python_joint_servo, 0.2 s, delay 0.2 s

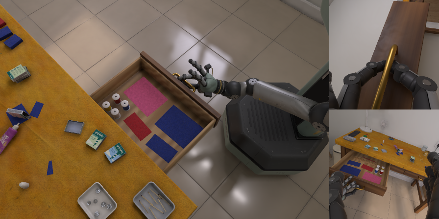R joints 7 54 35 138 -65 15 156, 469 -222 423, 60 77 -18, 77 -51 37, 126, tips 0 -75 145, 23 74 147, 0 74 147, -23 74 147. L joints -3 -3 -43 74 46 34 10, 556 9 43, 94 -3 33, 33 -3 -94, 0, tips 0 13 144, 23 -91 138, 0 0 144, -23 -91 138. Torso joints 535. Camera 600 525 841, 2 -43 -90, -100 -1 -2
right.servo_j([0.119, 0.936, 0.617, 2.408, -1.133, 0.254, 2.724])
right.gripper.move(0.126)
right.move_thumb(0.000, -0.075, 0.145)
right.move_index(0.023, 0.074, 0.147)
right.move_middle(0.000, 0.074, 0.147)
right.move_ring(-0.023, 0.074, 0.147)
left.servo_j([-0.054, -0.048, -0.756, 1.294, 0.801, 0.593, 0.174])
left.gripper.move(0.000)
left.move_thumb(0.000, 0.013, 0.144)
left.move_index(0.023, -0.091, 0.138)
left.move_middle(0.000, 0.000, 0.144)
left.move_ring(-0.023, -0.091, 0.138)
torso.move(0.535)

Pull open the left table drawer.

right.servo_j([0.118, 0.935, 0.618, 2.408, -1.134, 0.255, 2.724])
left.servo_j([-0.055, -0.049, -0.758, 1.296, 0.799, 0.593, 0.175])
left.gripper.move(0.019)
left.move_thumb(0.000, 0.025, 0.145)
left.move_index(0.023, -0.103, 0.129)
left.move_middle(0.000, -0.022, 0.147)
left.move_ring(-0.023, -0.103, 0.129)
